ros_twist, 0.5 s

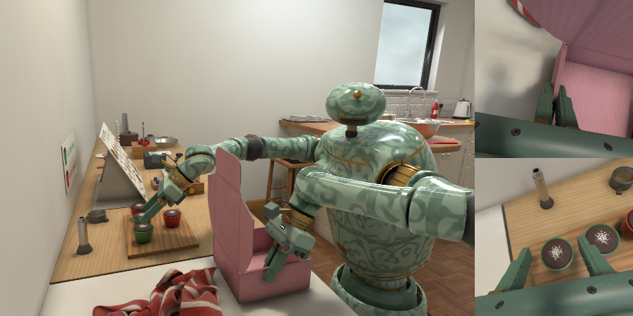R 804 31 97, 71 -1 -71, -1 -100 1, 67. L 538 305 58, 46 7 -89, 15 -99 0, 6. Base. Camera 736 854 448, -22 -95 -23, -98 21 3

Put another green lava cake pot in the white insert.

right_twist: {linear: {x: 0.013, y: -0.001, z: -0.075}, angular: {x: 0.00, y: 0.00, z: 0.00}}
right_gripper: {position: 0.067}
left_twist: {linear: {x: 0.000, y: 0.000, z: 0.000}, angular: {x: 0.00, y: 0.00, z: 0.00}}
left_gripper: {position: 0.006}
cmd_vel: {linear: {x: 0.000, y: 0.000}, angular: {z: 0.000}}
